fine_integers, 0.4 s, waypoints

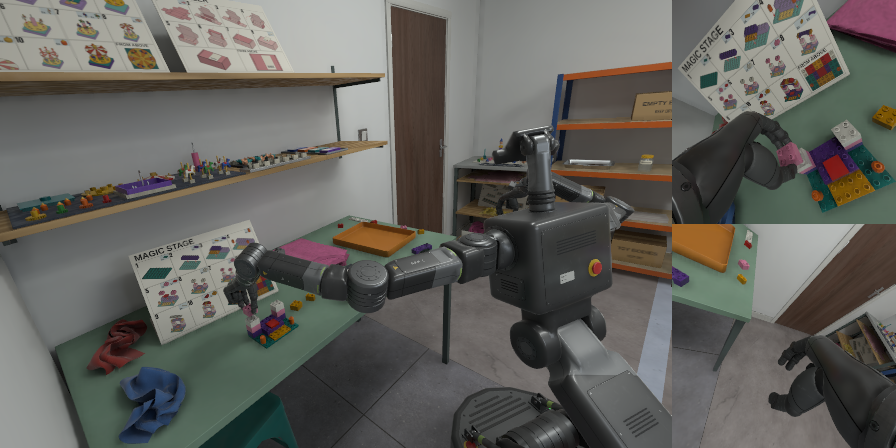R 449 -300 133, 0 0 -100, 100 0 0, 44, tips 15 17 125, 24 76 125, 6 76 125, -10 40 66, -21 39 60. L 343 823 104, 0 -1 -100, -89 -46 0, 26, tips 15 -25 124, 23 -65 125, 7 -66 125, -10 -42 56, -22 -42 51. Base. Camera -548 819 648, 89 -30 -34, -35 -93 -9
44913,-30001,13334,22215,22161,8,4400,1509,1712,12453,2372,7618,12528,580,7607,12515,-991,3997,6596,-2147,3859,5964,34310,82329,10364,26792,-16263,142,2591,1500,-2457,12430,2344,-6531,12547,702,-6564,12502,-1034,-4209,5599,-2188,-4155,5076,0,0,0

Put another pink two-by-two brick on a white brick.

44929,-30012,13329,22216,22162,2,4391,1499,1733,12451,2324,7587,12527,577,7580,12512,-997,4000,6596,-2103,3908,5930,34140,82420,9498,26816,-16245,73,1131,1782,-4965,11627,2164,-5176,12140,614,-5314,12022,-1009,-4193,5614,-2129,-4114,5086,-1,1,2
